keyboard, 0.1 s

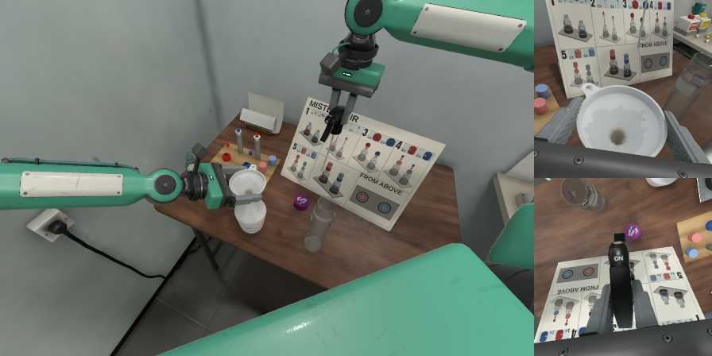R 166 303 445, 0 100 -1, -83 0 55, 21. L -47 455 370, 83 40 38, 41 1 -91, 91. Base. Head -18 49. Camera 665, 0 76 65, 100 0 0

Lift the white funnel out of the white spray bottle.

R> x21 L> a1 r5 q2 x2
